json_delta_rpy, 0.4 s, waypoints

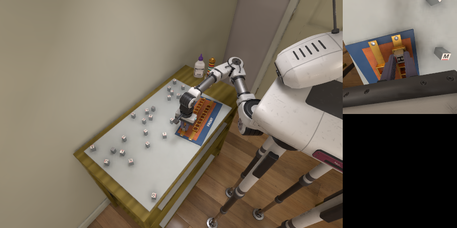R 548 101 55, 0 1 -100, 98 17 0, 19. Base. Camera 191 680 967, 40 -51 -76, -78 -63 1

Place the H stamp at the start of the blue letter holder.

{"arm": {"position": {"x": -0.1, "y": -0.1, "z": -4.7}, "grip": 0.00}, "base": {"forward": -0.2, "left": 0.0, "turn_left": 0.0}}
